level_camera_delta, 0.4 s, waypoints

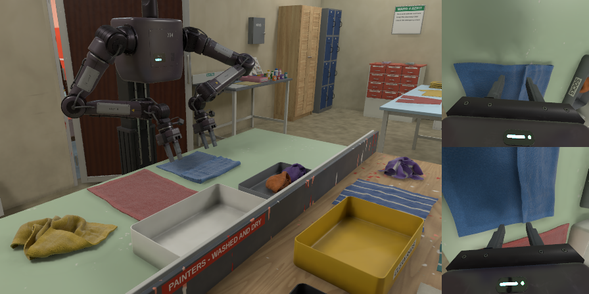R -193 495 1346, 31 92 -25, 71 -40 -58, 45. L -51 495 1527, 30 92 -25, 71 -39 -58, 46. Base. Camera 562, 0 31 95, 100 0 0

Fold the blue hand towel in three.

R427531562524501531500 L427530561524500529500 B500500500
